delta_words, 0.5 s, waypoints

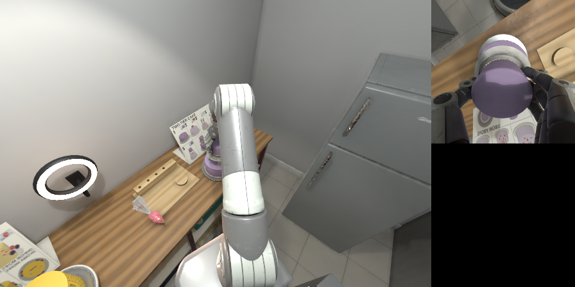R 15 748 734, 0 100 0, -96 0 -29, 93, tips 0 -61 176, 30 48 178, 0 55 178, -30 48 178. Base. Camera 962, 0 70 71, 100 0 0

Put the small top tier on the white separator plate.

R left 1 down 6 near 2 close 15t500511500i500497500m500487500r500496500 B500500500
